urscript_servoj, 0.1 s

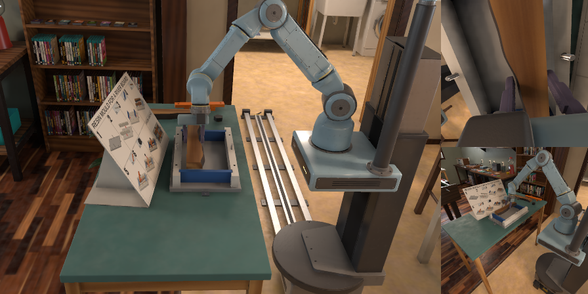R joints 11 39 23 104 -4 45 -102, 564 104 880, -2 33 -95, 100 2 -2, 46. Torso joints 477. Base. Camera 598 1338 1555, -7 -87 -49, -100 6 5
servoj([0.1972, 0.6819, 0.3960, 1.8138, -0.0646, 0.7811, -1.7815])
rq_move(92)
set_torso([0.477])
set_base([0.000, 0.000, 0.0000])

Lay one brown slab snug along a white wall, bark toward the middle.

servoj([0.1987, 0.6894, 0.3972, 1.8170, -0.0605, 0.7679, -1.7814])
rq_move(141)
